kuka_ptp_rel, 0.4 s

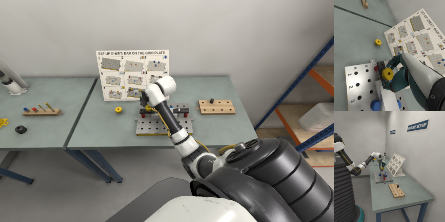R joints 17 10 106 16 -86 -7, 511 -258 108, 0 0 -100, 98 20 0, 44, tips 15 17 124, 24 76 125, 6 76 125, -10 40 66, -21 39 60. Torso joints 441. Base. Head -35 50. Camera 54 -47 679, 52 -37 -77, -58 -81 0

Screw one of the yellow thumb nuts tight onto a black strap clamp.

PTP_REL {A1 0.08, A2 -0.14, A3 -0.34, A4 -0.13, A5 0.24, A6 -0.13}
